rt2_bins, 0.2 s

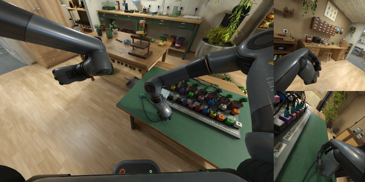R 384 -166 14, -1 0 -100, -80 -60 1, 0, tips 18 37 107, 24 51 109, 6 45 63, -14 43 57. L 485 325 264, 57 61 -55, 66 -74 -13, 0, tips 13 -51 101, 24 -42 101, 6 -44 67, -13 -41 59. Base. Head -1 47. Camera 130 -2 528, 68 -2 -74, -3 -100 0

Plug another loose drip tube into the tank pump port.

0 127 127 122 129 129 128 255 128 128 128 128 128 128 128 128 128 128 128 128 128 128 128 128 128 128 255 128 128 128 128 128 128 128 129 131 128 128 131 128 128 128 128 128
